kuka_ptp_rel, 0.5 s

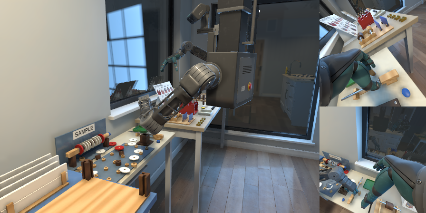R joints 91 61 -64 110 97 -72 43, 511 -164 479, -12 40 -91, 96 30 0, 96, tips 15 -12 123, 21 106 124, 4 106 125, -13 107 122. L joints 39 21 -50 89 61 -69 -28, 519 2 94, -4 -1 -100, -30 95 1, 48, tips 15 -15 125, 24 -78 126, 6 -78 125, -10 -41 66. Torso joints 371. Base. Camera -413 1135 557, 60 -77 -22, -79 -61 0

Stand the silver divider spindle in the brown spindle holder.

R: PTP_REL {A1 0.02, A2 0.03, A3 0.02, A4 -0.07, A5 0.04, A6 -0.06, A7 -0.11}
L: PTP_REL {A1 0.76, A2 -2.32, A3 -0.71, A4 -3.77, A5 0.67, A6 0.88, A7 -2.86}
L: GRIP(48.2)
